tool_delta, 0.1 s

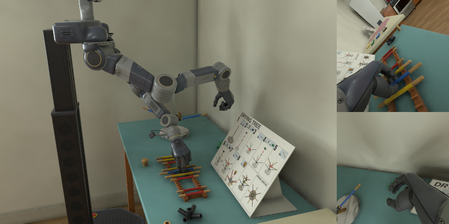R 241 460 1443, -44 77 47, 89 44 12, 18, tips 15 30 125, 24 64 126, 7 63 125, -10 40 66, -21 39 59. L 38 692 1218, 15 99 -8, -26 12 96, 6, tips 15 -36 124, 24 -57 126, 6 -57 125, -10 -40 64, -21 -40 57. Base. Camera 718, -1 32 95, 100 3 0

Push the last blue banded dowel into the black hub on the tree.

R500500500500500500501t499500500i500500500m500500500r500500500l500500500 L499499488500500500494t501491497i499505498m500505498r500500497l501499498 B500500500
